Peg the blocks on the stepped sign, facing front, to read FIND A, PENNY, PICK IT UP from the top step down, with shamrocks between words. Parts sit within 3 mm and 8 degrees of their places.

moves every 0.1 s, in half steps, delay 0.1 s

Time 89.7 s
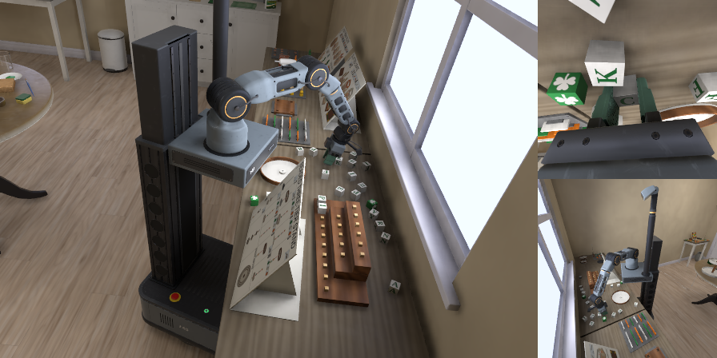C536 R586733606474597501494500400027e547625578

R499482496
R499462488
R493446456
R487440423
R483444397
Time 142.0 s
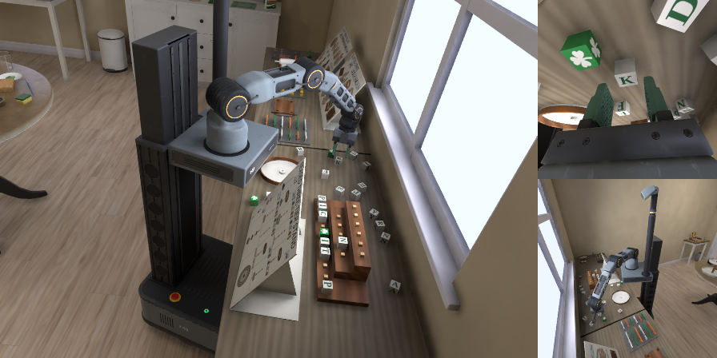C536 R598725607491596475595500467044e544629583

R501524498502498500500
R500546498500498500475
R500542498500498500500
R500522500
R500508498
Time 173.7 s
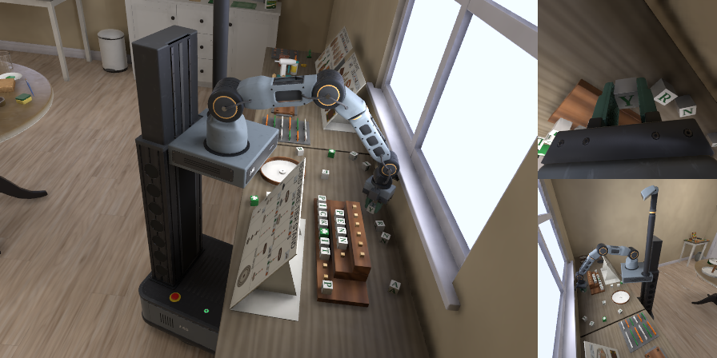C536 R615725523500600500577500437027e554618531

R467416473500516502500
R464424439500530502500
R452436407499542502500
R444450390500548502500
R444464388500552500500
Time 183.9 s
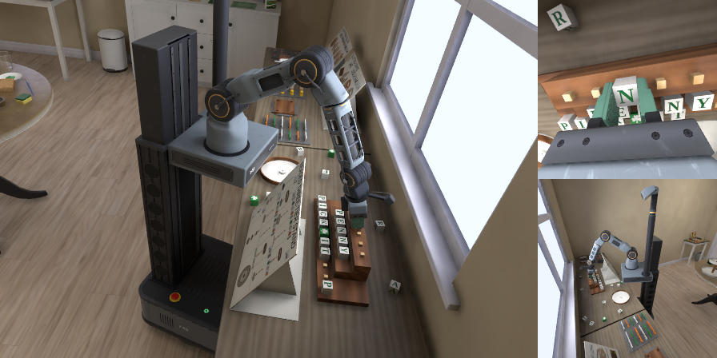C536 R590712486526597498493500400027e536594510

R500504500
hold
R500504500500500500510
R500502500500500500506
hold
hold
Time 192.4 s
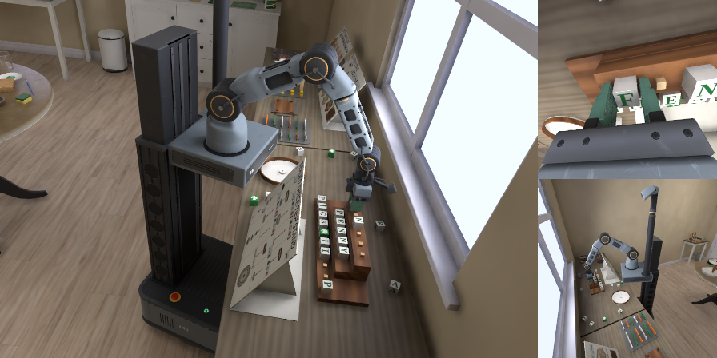C536 R592712507500600500493500400033e542596522

R500478500
R501458504500500500511
R508462523
R517476545500498500500
R529486577499492496500
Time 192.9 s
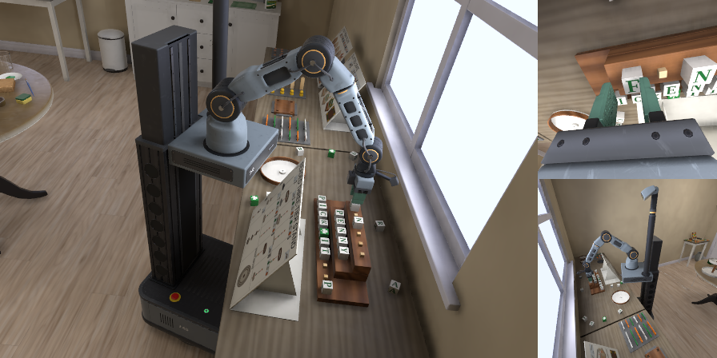C536 R593705511500600500493500400033e540592524

R537488602500486492500
R542494613501480487500
R545498615501476485500
R543506615501476485500
R543512615502476485500
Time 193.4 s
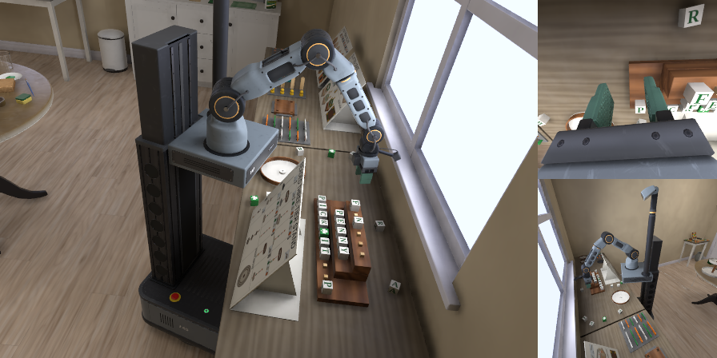C536 R604703540510599500510499400044e542592539

R543518615504474484500
R542526613505474486500
R542534611505474486500
R542540611506474484500
R539544610507476486500
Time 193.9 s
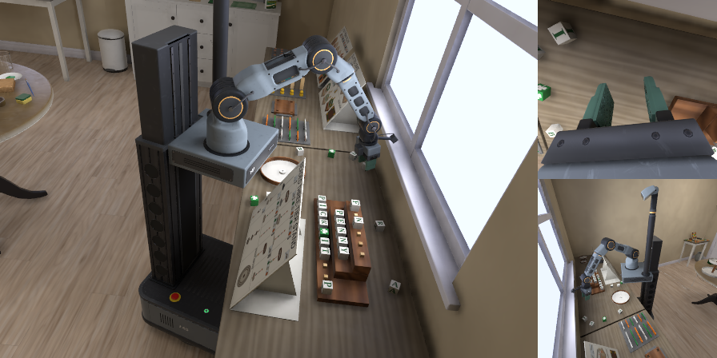C536 R616710571522597508534500406044e546601554

R538548606507478486500
R536548598505482488500
R534546586504486493500
R525538562
R516528533501498498500
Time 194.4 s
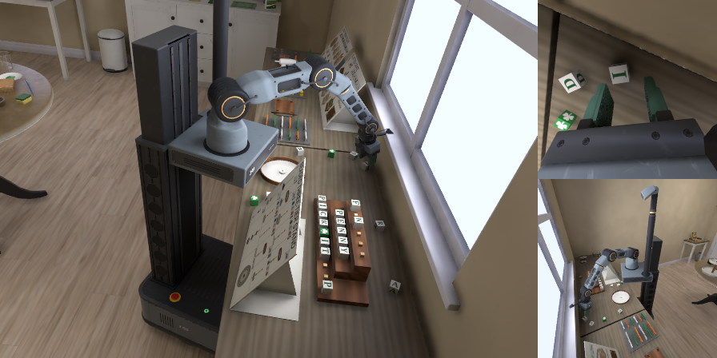C536 R626722598529594516549500413044e550620567

R509514512
hold
R500502500
hold
hold
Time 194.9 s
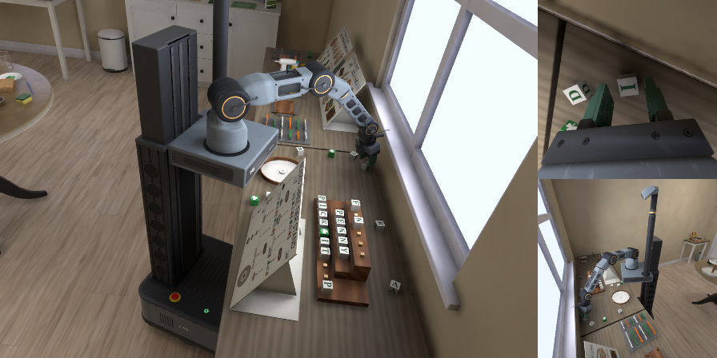C536 R628725601530594517549500413044e551626569

hold
R500522498
R500544498500502500475
R500542500
R500522500
R498508500
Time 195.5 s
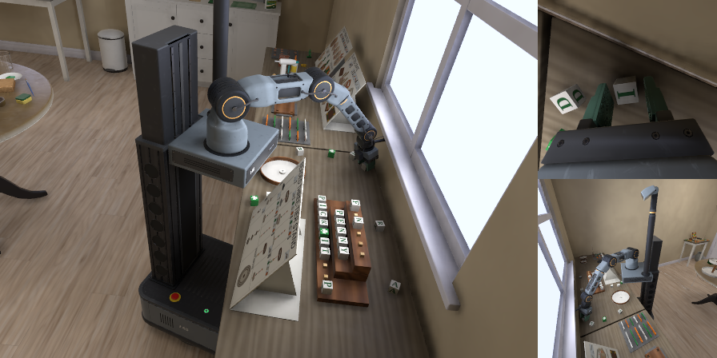C536 R628732601530594516548500412043e552632569

hold
hold
hold
hold
R497484497
R495468487500502500500
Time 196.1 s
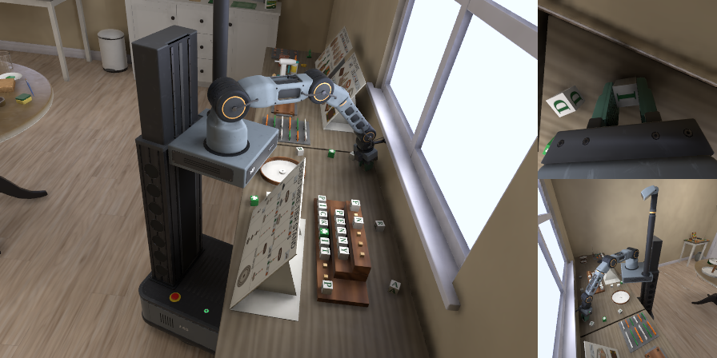C536 R628733601530594516548500412028e552633569

R486454458500512500500
R476448428500524500500
R475448414500538500500
R475454414500548500500
R476458419498554500500
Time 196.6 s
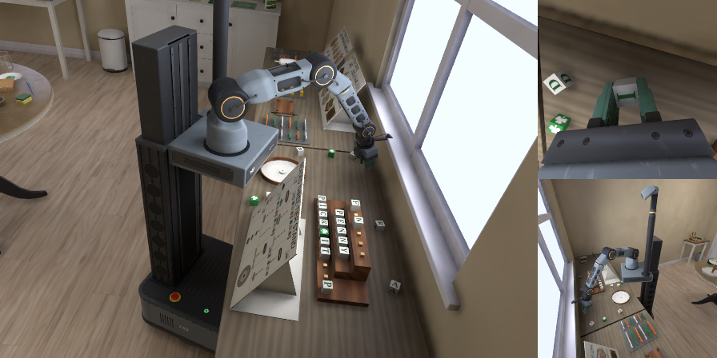C536 R623721587533594511532500405027e550615564

R477460421499556502500
R476460417500560500500
R473460408500566500500
R468458397498574500500
R464458387498580500500
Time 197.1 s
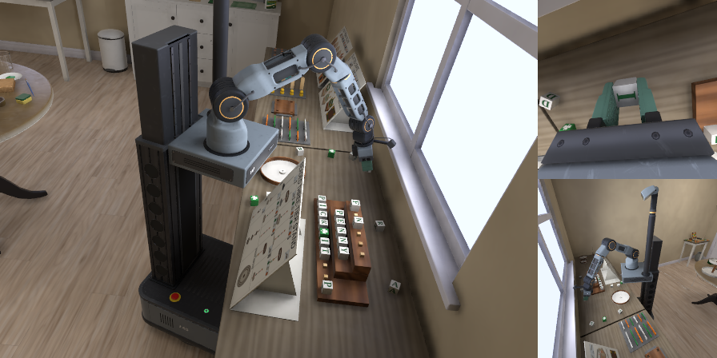C536 R615710564534594493478501402027e545599556

R461462382498584500500
R460468378498584500500
R460474378498584500500
R458480379498584500500
R456486379498582500500
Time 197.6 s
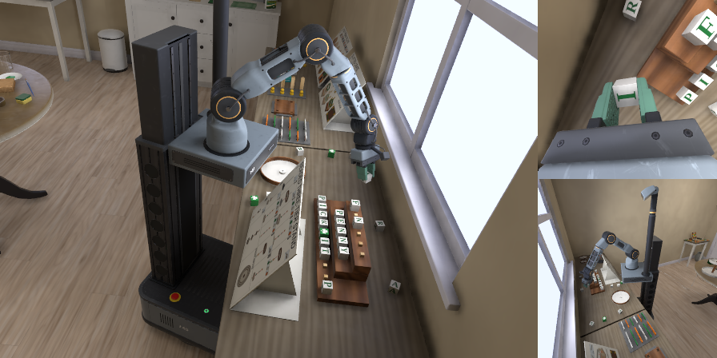C536 R604700532519594471416501446027e540590544

R456492379500576502500
R460504386500558502500
R465518399498540500500
R477526432498522500500
R489526466
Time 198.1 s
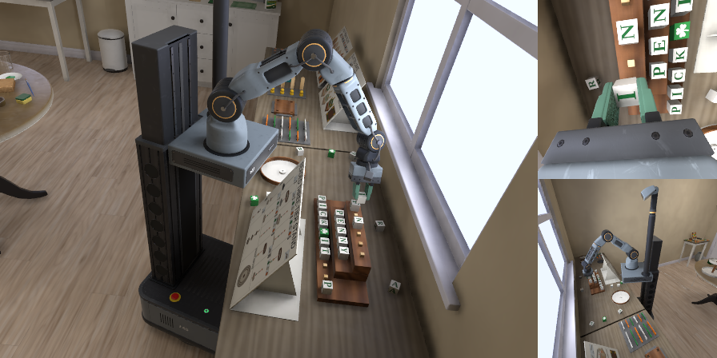C536 R593700501499594466400500504027e539590529

R497516488
R499506496
hold
R500500500500502500500
hold
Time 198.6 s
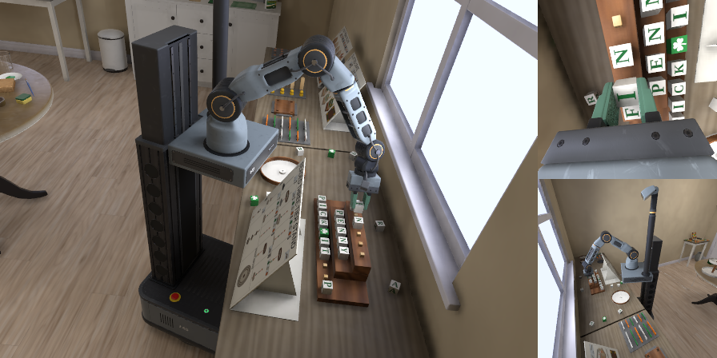C536 R591704496497594466400500507027e541592526

hold
R500514500
R500528500
R500530500
R500524500
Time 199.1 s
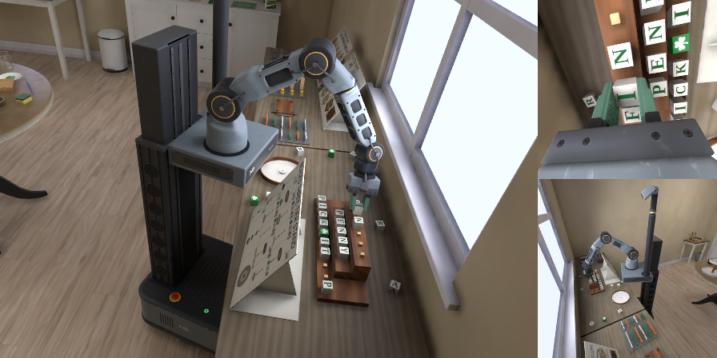C536 R591707496497594466400500508027e542594526

R500522500
R500520500
hold
R500504500
hold
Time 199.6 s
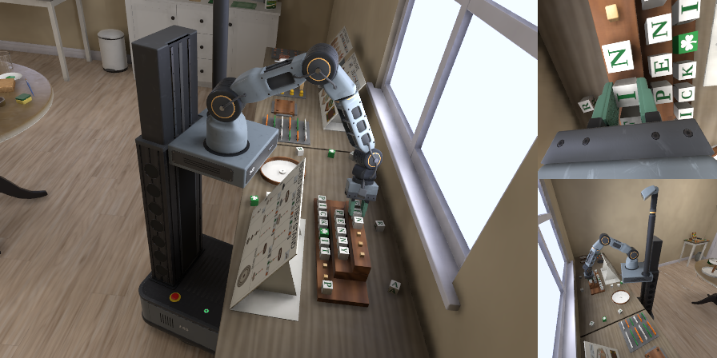C536 R591712496497594466400500508028e544598525

hold
R500502500500500500510
R500502500500500500505
hold
R500500500
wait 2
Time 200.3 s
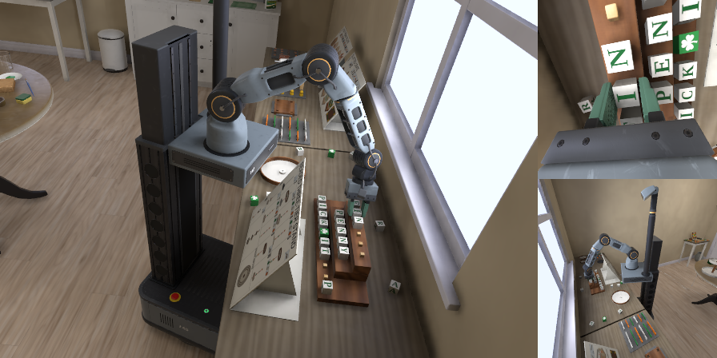C536 R591712496497594466400500508032e544598525

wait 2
R500470500
R500444502500500500506
R504446517500496500500
R510464539502488501500
R516480574506466501500
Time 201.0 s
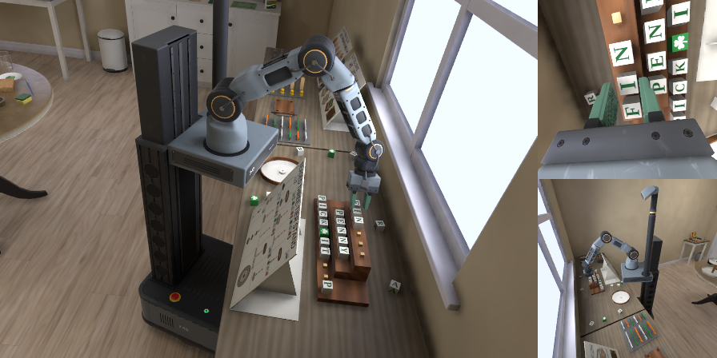C536 R592703498498594466400500507032e540592527

R524494605511440501500
R522504608513420503500
R521510596516412506500
R518510582515414509500
R514512575512418507500
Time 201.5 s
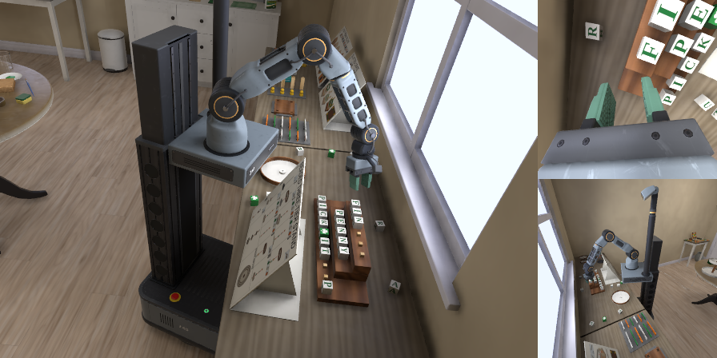C536 R597701521511597476409499458038e539588537

R514514573511420510500
R513512571509420512500
R512514575507416513500
R513514579505410513500
R512514582502406516500
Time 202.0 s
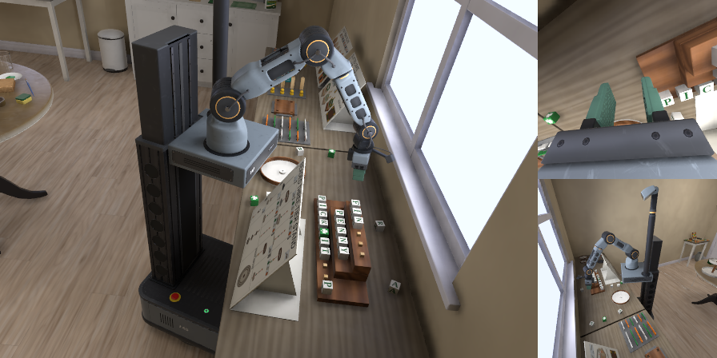C536 R601704541512599495466499406038e541591543

R512514582498404517500
R512514582496402516500
R514514581493402514500
R514514581491402513500
R513514579488402511500
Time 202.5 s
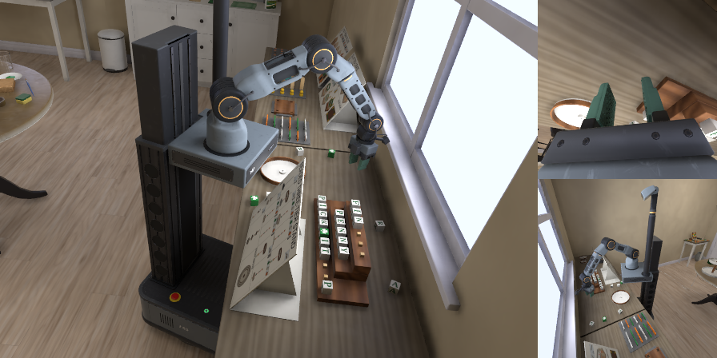C536 R605708566497600497562499421038e546602555

R515514579485402508500
R517514578484402504500
R520514580486402501500
R520516582485404499500
R521518585484404496500
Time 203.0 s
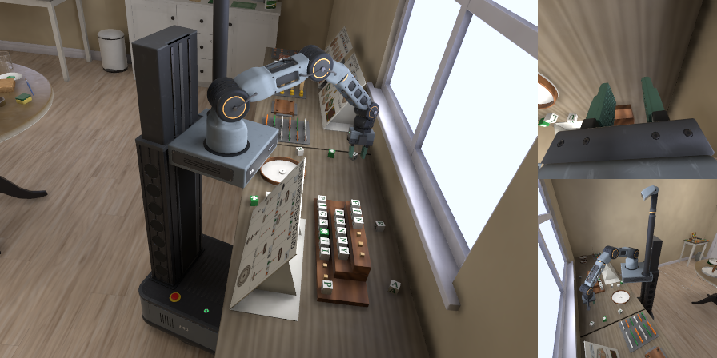C536 R610712589501598480600500505038e547615571

R522522591485406491500
R524532597489420490500
R524540597494440493500
R515542568497466497500
R506536533499486496500
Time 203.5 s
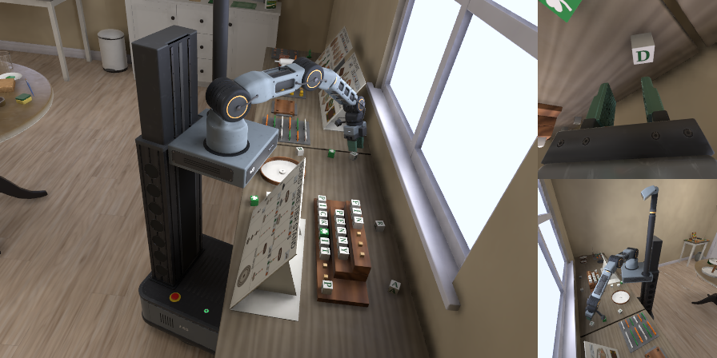C536 R616720614524594477567501574038e543632585

R505520511501496498500
hold
hold
hold
hold
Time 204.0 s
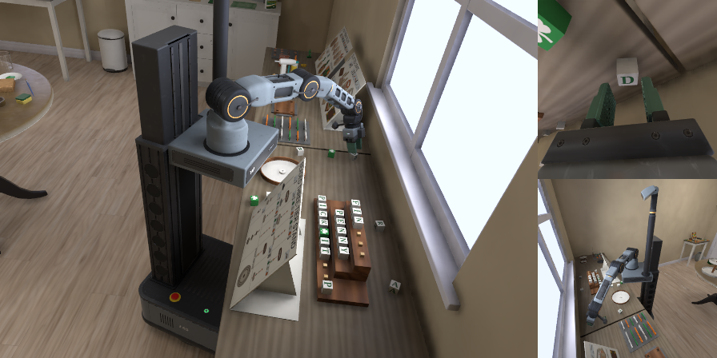C536 R618725619527594479562500579038e542640586

R499504502500492500503
R497508505500486500500
R499508504500486500500
R499510502500488500500
R498522500502492500500
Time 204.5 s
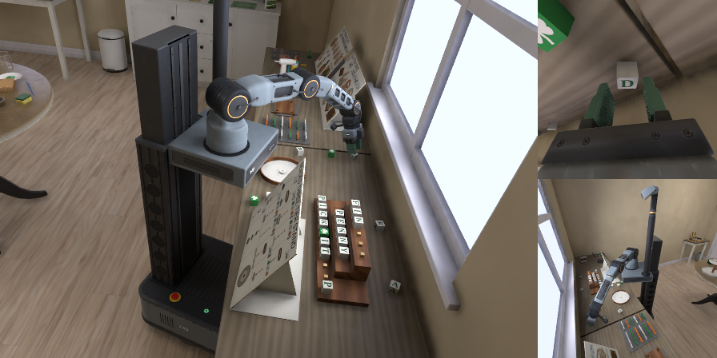C536 R617726620528594481555500583041e542639587

R498532500502498500477
R500530500500500500500
R500520500
R500508500
hold
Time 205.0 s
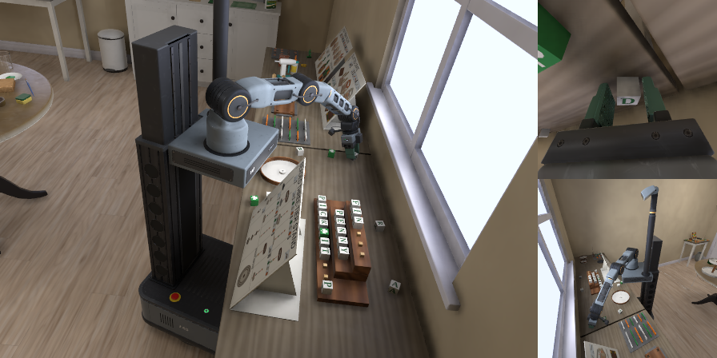C536 R617733620529594482552500585037e542645586

hold
hold
hold
R501486494
R497470480500502500500
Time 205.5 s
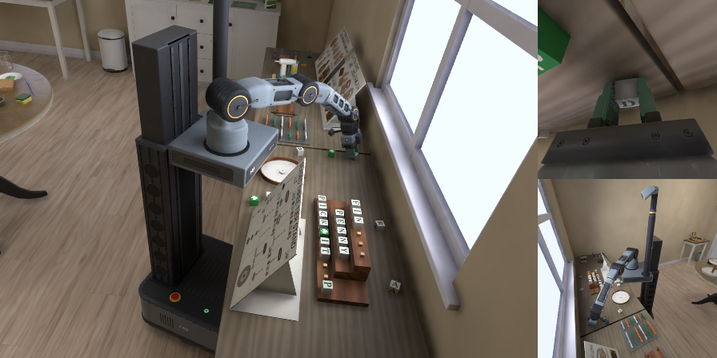C536 R617733620529594482552500585027e542645586

R493460448500508500500
R487456415500518500500
R484452393500534500500
R482452385499548502500
R479454382499562502500
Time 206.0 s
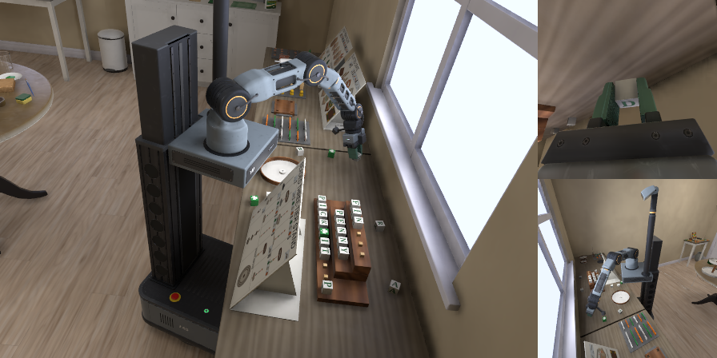C536 R614721599526594477568499574027e545623580

R479456380498574500500
R479458380498578500500
R479458382498578500500
R477460380499578502500
R477464380500578502500
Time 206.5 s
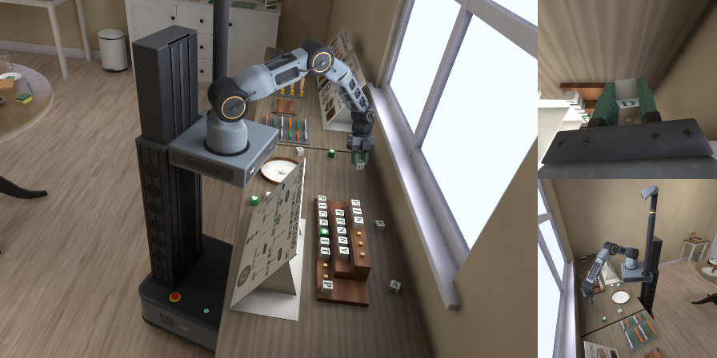C536 R608709567505594466599499513027e546607566

R479468380500578500500
R479472380498578500500
R477476380499578502500
R479480380499578502500
R479482380498578500500
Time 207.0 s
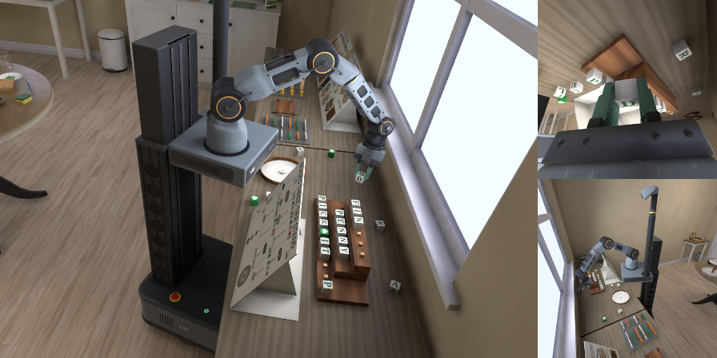C536 R601702537483594471586500449027e547600547

R479486382500576500500
R479490382500576500500
R479494382500574500500
R481496381500568500500
R482500383499558502500
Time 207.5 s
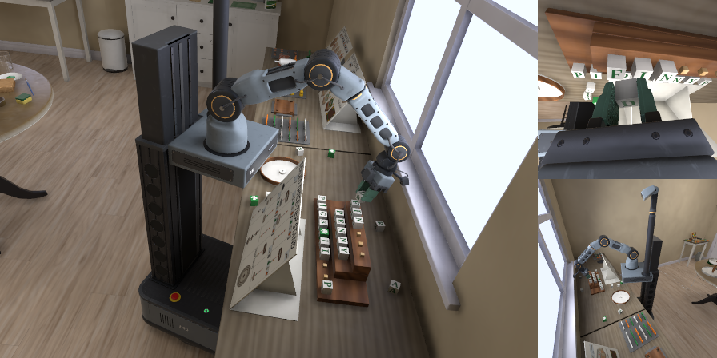C536 R595698500467594493522500402027e546601525

R483508389498542500500
R484518401500526500500
R489526431500512500500
R495528464498504500500
R499518488
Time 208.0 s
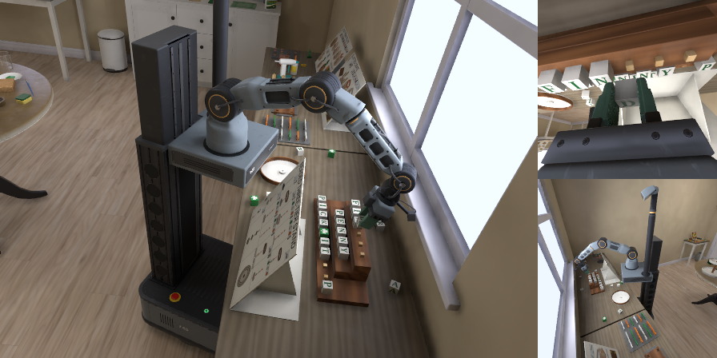C536 R590702475466594503492501400027e544611507

hold
hold
hold
R500514500
R500526500
R500528500
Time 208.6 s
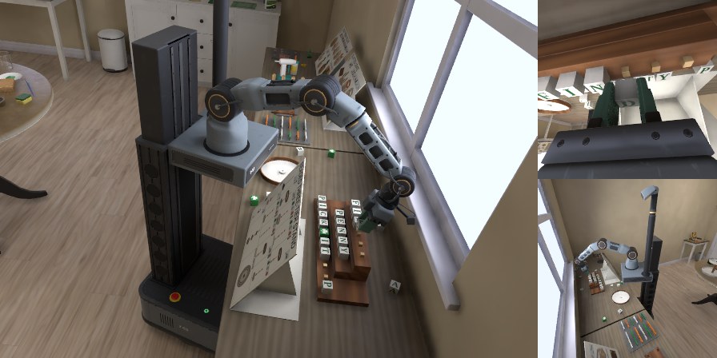C536 R590705474466594502492500400027e545613506

R500522500
R498520500
R500518500
R500512500
hold
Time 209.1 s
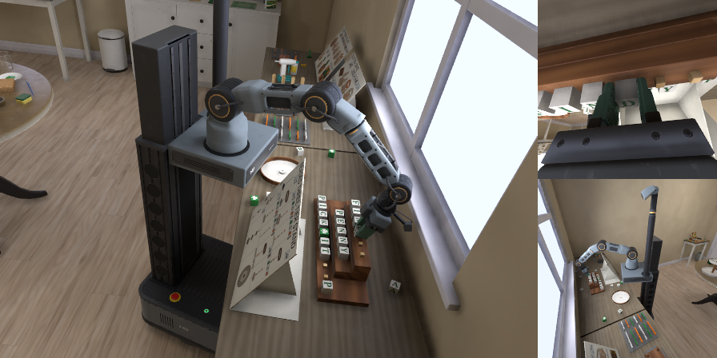C536 R590711474466594502492500400027e546618506

hold
R500502500500500500510
R500500500500500500506
hold
hold
hold
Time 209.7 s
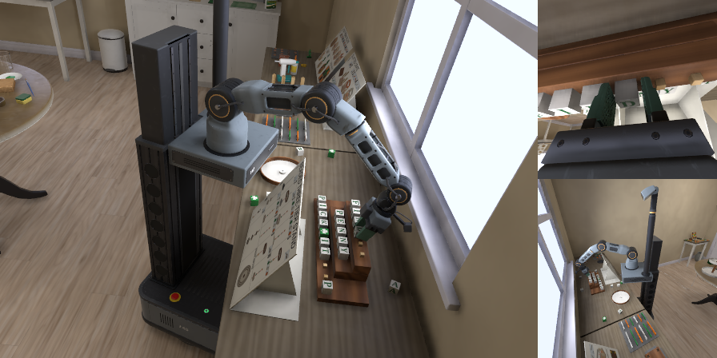C536 R590712474466594502492500400034e546618506

hold
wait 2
R500472500
R500446502500500500511
R500454518
R500476543500494500500
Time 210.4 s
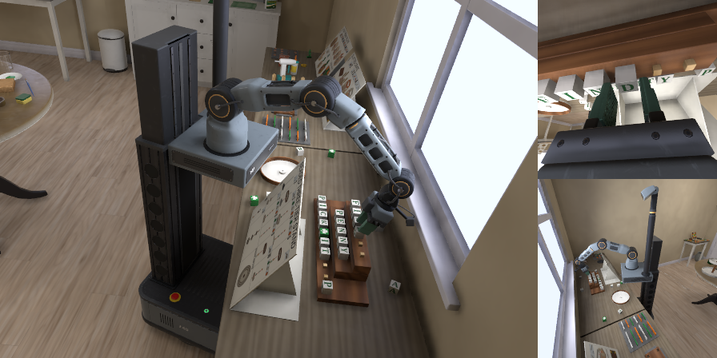C536 R590704475466594502492500400033e545613506

R501488578501482498500
R502490607501468496500
R501492621501448494500
R502494625502430493500
R502496625504418491500
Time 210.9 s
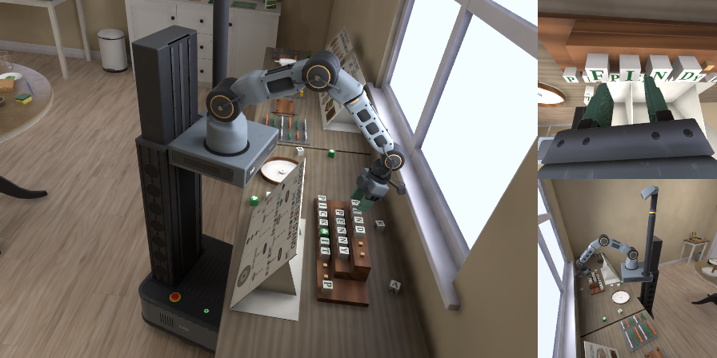C536 R591702501471595492525500403044e545601520

R504500625506412490500
R504502625508412492500
R504506625509412494500
R504510627511412495500
R505512629512410497500
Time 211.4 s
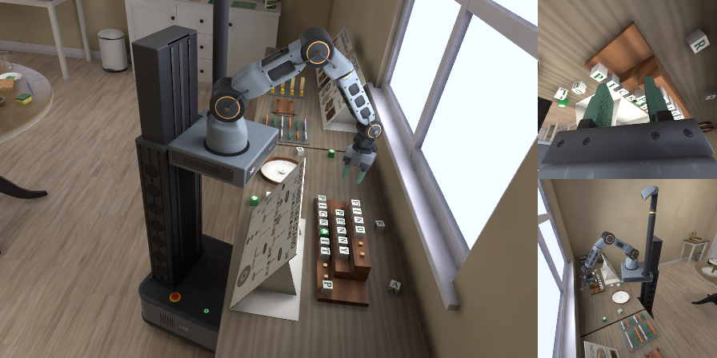C536 R592702536491598481589500455044e541591542

R502518627512410499500
R502524627513412501500
R502528627513412501500
R502530627513412503500
R500534626512410505500
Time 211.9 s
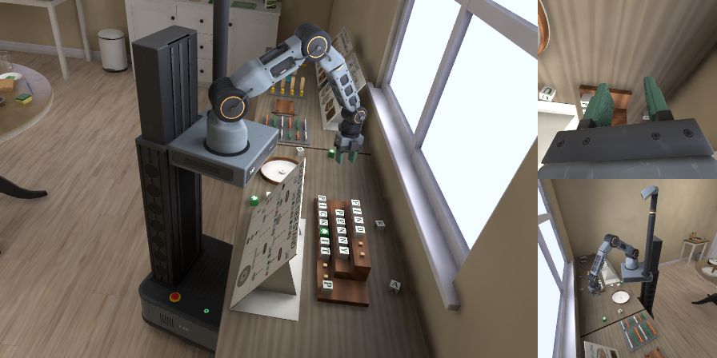C536 R593708572504599490592500539044e540593559

R500536626510412508500
R500538624508418508500
R499538622506428507500
R500540615505446505500
R499540605503466505500
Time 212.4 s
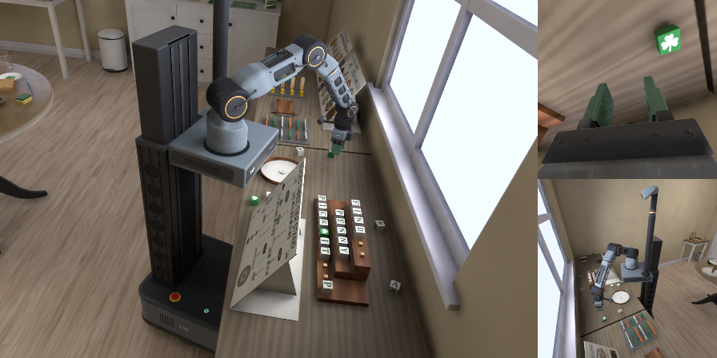C536 R593717603502600498544501590044e541607576

R500534576503482503500
R500524543
R502512518
hold
hold
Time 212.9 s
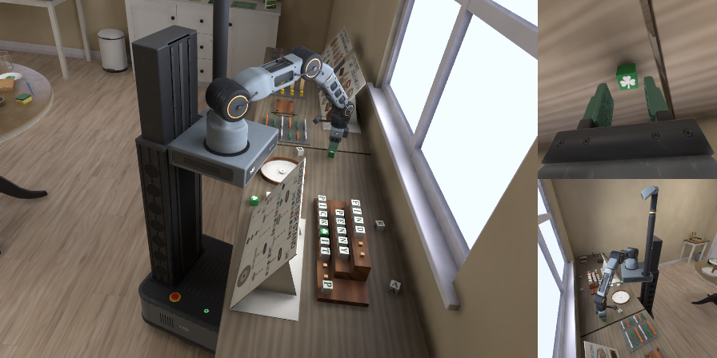C536 R593725621500600500527500596044e541620585

hold
R500500500
R500504500
R500526500500498500500
R500544500500498500475
R500540500
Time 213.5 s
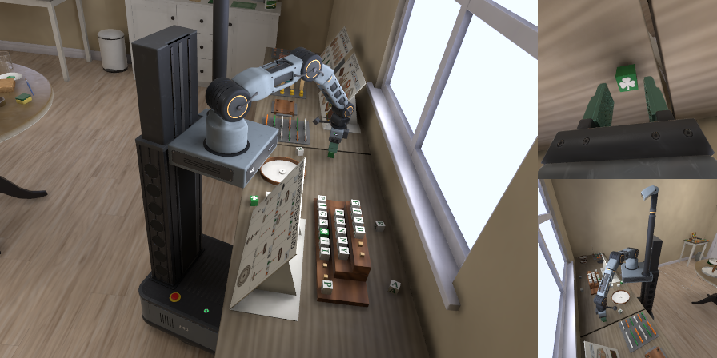C536 R593727621500600500527500596044e541622585

R500522500
R500508500
R500502500
hold
hold
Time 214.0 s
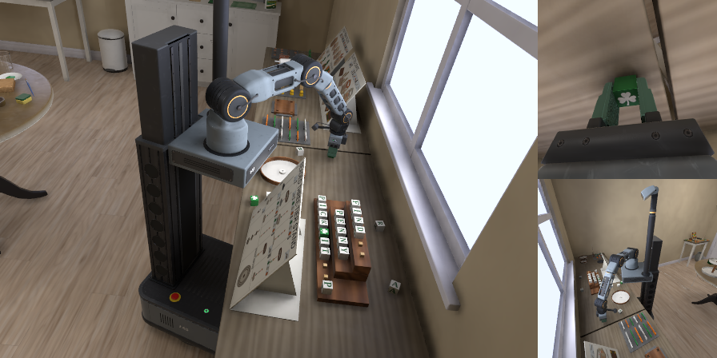C536 R593733621500600500527500596027e542627586

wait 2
R501488494
R500474482500502500500
R500460451500508500500
R498456418500516500500
R497456398500530500500
